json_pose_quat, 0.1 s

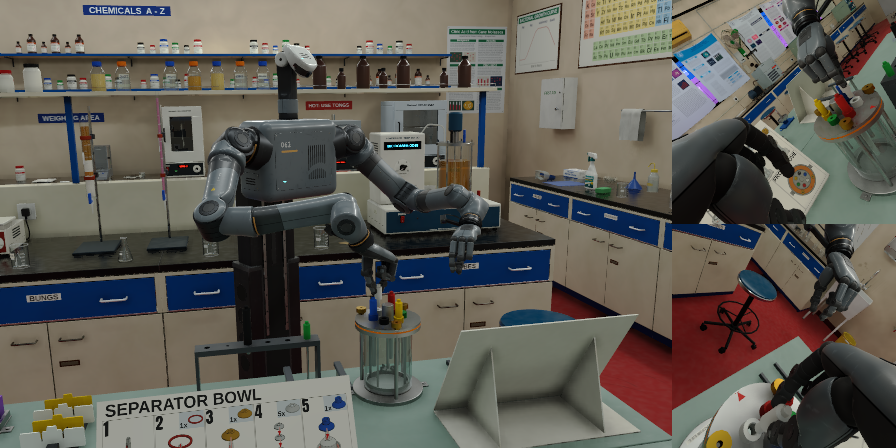R 549 -81 269, 0 0 -100, 15 99 0, 3, tips 16 33 123, 25 61 125, 6 45 63, -14 43 57. L 590 185 281, 17 -30 -94, -47 81 -35, 19, tips 16 -22 123, 26 -71 125, 6 -44 74, -13 -41 66. Base. Camera 1611 -1080 730, -76 62 -20, 63 77 -2
{"right": {"position": [0.549, -0.081, 0.269], "rotation": [0.002, 0.075, 0.997, 0.001], "gripper": 0.003, "thumb": [0.016, 0.033, 0.123], "index": [0.025, 0.061, 0.125], "middle": [0.006, 0.045, 0.063], "ring": [-0.014, 0.043, 0.057]}, "left": {"position": [0.590, 0.185, 0.281], "rotation": [0.044, -0.255, 0.951, -0.170], "gripper": 0.019, "thumb": [0.016, -0.022, 0.123], "index": [0.026, -0.071, 0.125], "middle": [0.006, -0.044, 0.074], "ring": [-0.013, -0.041, 0.066]}, "base": [0.000, 0.000, 0.000]}

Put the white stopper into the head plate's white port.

{"right": {"position": [0.549, -0.080, 0.266], "gripper": 0.000, "thumb": [0.021, 0.053, 0.116], "index": [0.023, 0.041, 0.116], "ring": [-0.013, 0.043, 0.057]}, "left": {"thumb": [0.017, -0.022, 0.123]}}
